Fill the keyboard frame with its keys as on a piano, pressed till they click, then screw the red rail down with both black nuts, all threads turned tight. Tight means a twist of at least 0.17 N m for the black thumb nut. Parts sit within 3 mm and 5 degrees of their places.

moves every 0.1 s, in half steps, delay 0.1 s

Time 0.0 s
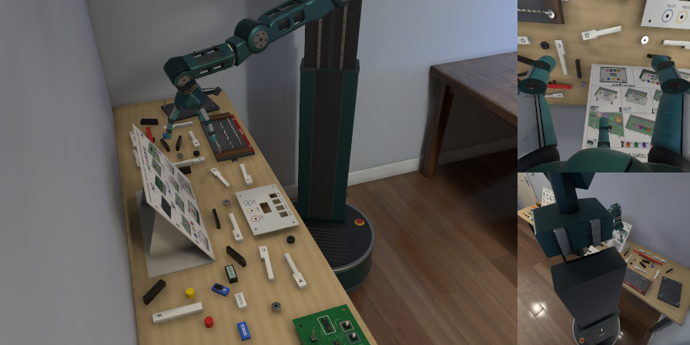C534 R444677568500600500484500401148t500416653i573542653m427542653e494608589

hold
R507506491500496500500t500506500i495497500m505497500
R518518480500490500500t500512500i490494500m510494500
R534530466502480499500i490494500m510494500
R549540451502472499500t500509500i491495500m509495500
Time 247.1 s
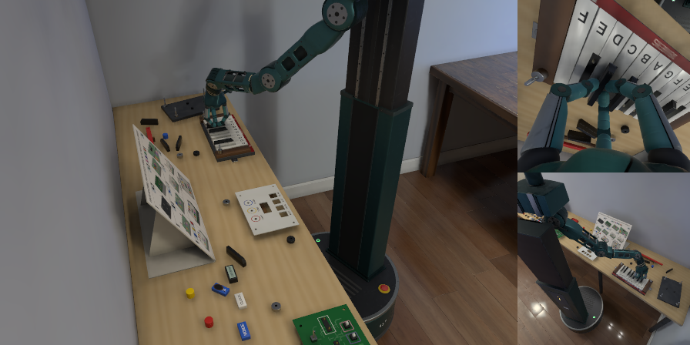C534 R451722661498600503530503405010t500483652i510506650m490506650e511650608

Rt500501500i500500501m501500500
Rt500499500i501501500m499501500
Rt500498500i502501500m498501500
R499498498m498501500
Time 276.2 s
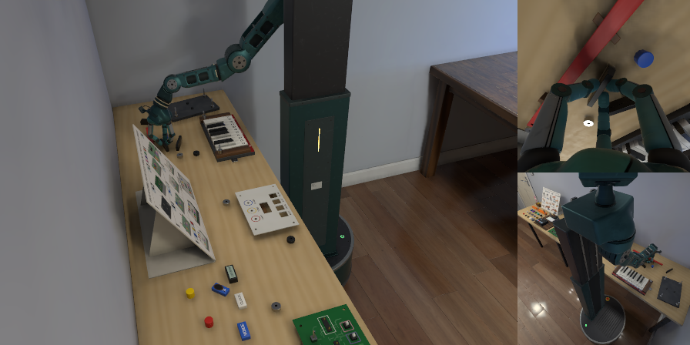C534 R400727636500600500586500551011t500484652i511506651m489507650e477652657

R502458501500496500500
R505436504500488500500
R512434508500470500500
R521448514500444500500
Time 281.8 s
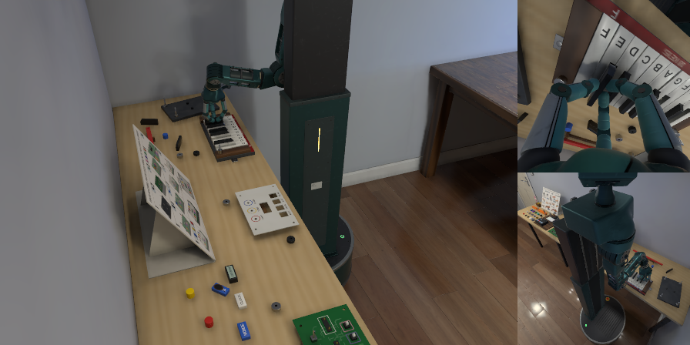C534 R449720668497600502530503405011t500484652i511506651m489506650e519672665

R501510498500500500500
R501512498
R501514498
R498512499
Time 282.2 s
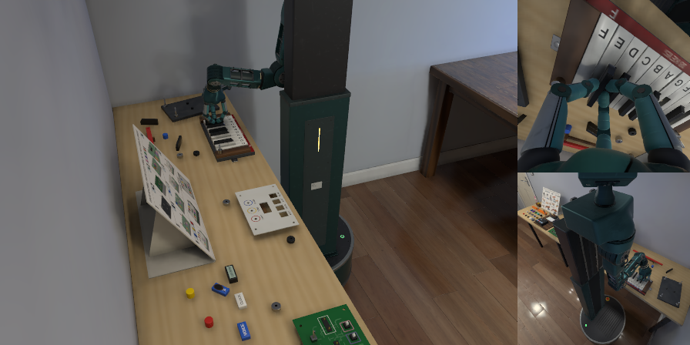C534 R449722668497600502530503405010t500483652i510506651m490506650e519672665

R496504499
R496500499
hold
R496500499
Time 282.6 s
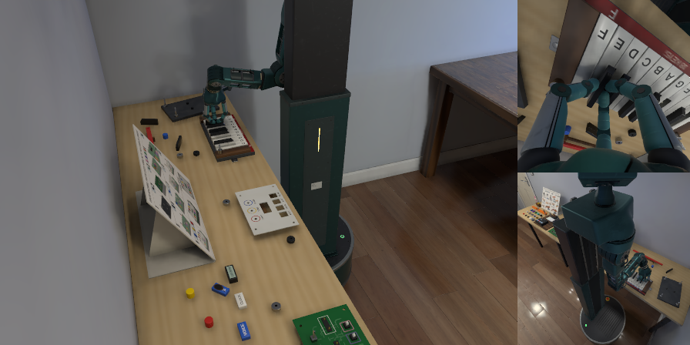C534 R449723668497600502530503405010t500483652i510506651m490506650e520672666

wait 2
Rt500506497i496497497m503498498
Rt500501499i499499499m501499499
Rt500499500i501500500m499500500
R496500501t500499500i502501500m498501500
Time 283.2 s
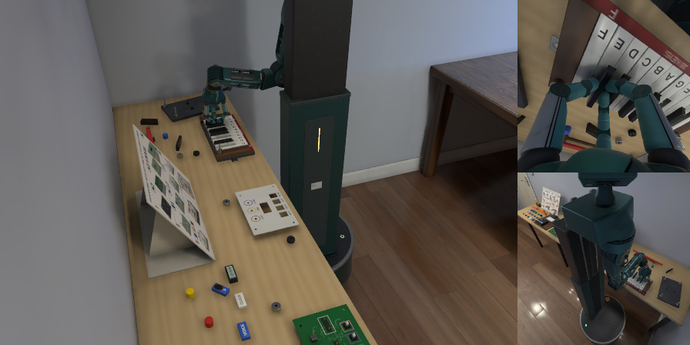C534 R449723668497600502530503405011t500482652i510506651m490506650e520672666

R496496501t500498500i502501500m497502500
R498494501
Rm498501501
Rt500501500
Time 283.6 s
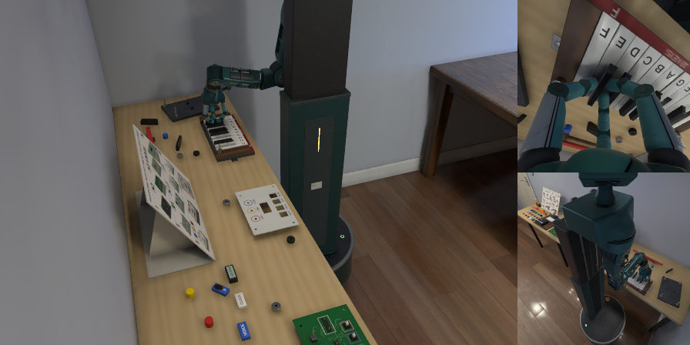C534 R449722668497600502530503405016t500480652i512507651m487507650e519672665

Rt500501500
Rm501500500
R501498498
R500484500
R498470501
